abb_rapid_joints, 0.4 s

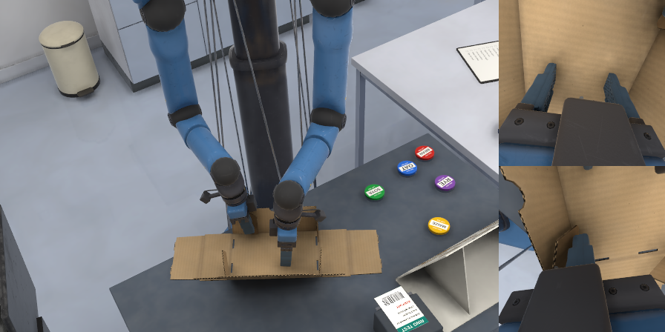R joints -25 -9 112 7 -95 -62, 360 -50 37, 6 17 -98, 100 -3 5, 0. L joints -22 3 95 5 -96 -68, 428 50 16, 0 -10 -99, -100 2 0, 70. Torso joints 703. Base. Camera 1525 112 1412, -72 -8 -69, -1 99 -11
T_ROB_R: MoveAbsJ [-25.4,-9.1,111.6,7.4,-95.3,-62.2], vmax, fine, tool0;
T_ROB_R: g_MoveTo 0.0;
T_ROB_L: MoveAbsJ [-22.2,3.3,95.1,5.5,-96.4,-68.3], vmax, fine, tool0;
T_ROB_L: g_MoveTo 69.9;
Set_torso [703.4];
Set_base [0.0,0.0,0.0];

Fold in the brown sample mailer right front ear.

T_ROB_R: MoveAbsJ [-25.7,-9.3,111.3,7.7,-94.8,-61.9], vmax, fine, tool0;
T_ROB_R: g_MoveTo 0.2;
T_ROB_L: MoveAbsJ [-22.0,3.2,93.7,5.8,-94.7,-68.7], vmax, fine, tool0;
Set_base [0.1,-0.1,0.0];
